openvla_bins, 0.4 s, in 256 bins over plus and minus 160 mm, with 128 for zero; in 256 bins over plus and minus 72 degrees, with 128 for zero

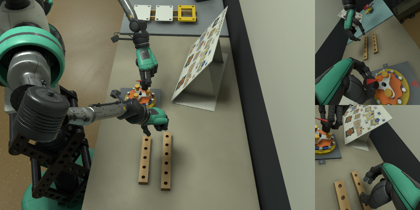R -13 89 1200, 2 69 73, 79 -46 41, 30, tips 15 24 124, 23 69 125, 6 70 125, -10 40 66, -22 39 60. L -55 -100 1385, 2 72 69, -30 -66 69, 32, tips 15 -24 124, 24 -70 125, 6 -71 125, -10 -43 56, -22 -42 51. Base. Camera 1051, 0 -70 -72

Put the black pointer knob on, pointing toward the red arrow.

128 128 128 128 128 128 79 128 128 128 128 128 128 128 128 128 128 128 128 128 128 128 114 134 132 128 137 139 45 128 128 128 128 128 128 128 128 128 128 128 128 128 128 128 128 128 128
